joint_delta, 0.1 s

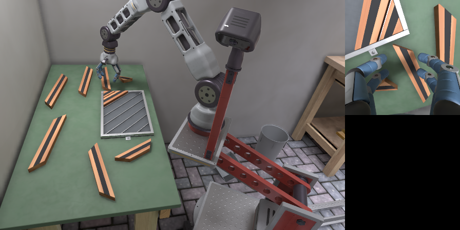R joints 12 39 94 4 43 -30, 902 -115 80, 8 3 -100, 96 27 8, 61, tips 18 -39 146, 18 39 146, -18 39 146, -18 -38 147. Torso joints 374. Base. Camera 169 926 767, 24 -77 -59, -92 -37 11

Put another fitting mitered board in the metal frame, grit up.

R513542417486556413501t500500500i500500500m500500500r500500500 B500500500
